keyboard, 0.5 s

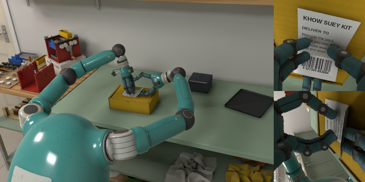R -43 812 1482, -89 38 26, 36 93 -11, 66, tips 0 -42 146, 12 41 147, -12 40 147. L -82 848 1503, 24 96 -15, 27 9 96, 24, tips 0 20 145, 12 -21 146, -12 -21 147. Base. Camera 942, -3 49 87, 100 7 0

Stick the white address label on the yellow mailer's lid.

L> d7 s3 z10 thumb 0 3 0
